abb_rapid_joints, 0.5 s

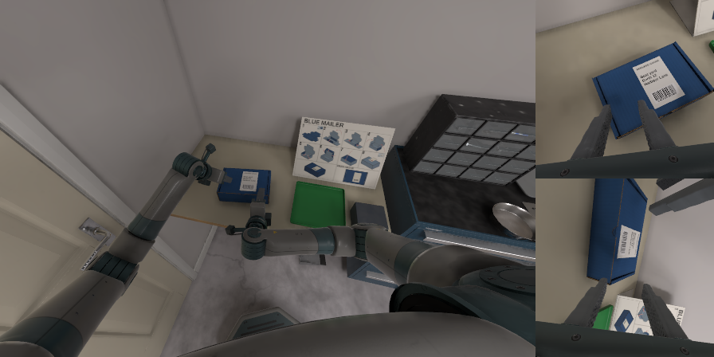R joints 30 20 -79 113 -31 -101 -3, 570 -84 136, 86 -24 -45, 43 -12 89, 60. L joints 35 17 -40 95 31 -78 9, 703 58 143, 46 -30 -83, -55 -83 0, 46. Torso joints 924. Base. Head -12 50. Camera 131 -16 794, 63 -13 -77, -21 -98 0
T_ROB_R: MoveAbsJ [30.5,19.8,-79.3,112.6,-30.7,-101.2,-3.0], vmax, fine, tool0;
T_ROB_R: g_MoveTo 60.2;
T_ROB_L: MoveAbsJ [35.3,17.0,-40.1,95.3,30.7,-77.8,9.2], vmax, fine, tool0;
T_ROB_L: g_MoveTo 45.8;
Set_torso [923.6];
Set_base [0.0,0.0,0.0];
Set_head [-12.0,50.0];

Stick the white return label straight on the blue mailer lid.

T_ROB_R: MoveAbsJ [30.6,20.7,-78.4,115.3,-29.1,-102.6,-4.2], vmax, fine, tool0;
T_ROB_L: MoveAbsJ [33.1,25.8,-33.6,97.9,36.4,-71.0,5.0], vmax, fine, tool0;
T_ROB_L: g_MoveTo 59.8;
Set_base [0.1,0.1,0.0];
